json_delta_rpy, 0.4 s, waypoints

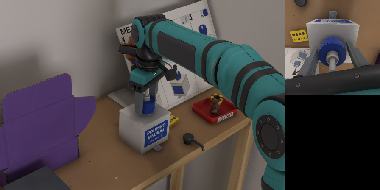R 626 -305 927, 0 0 -100, -8 100 0, 62. Camera 20 561 1639, 49 -68 -54, -79 -61 5

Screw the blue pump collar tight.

{"arm": {"position": {"x": 0.5, "y": 0.1, "z": -0.3}, "rotation": {"roll": -0.1, "pitch": -0.1, "yaw": 54.8}}}
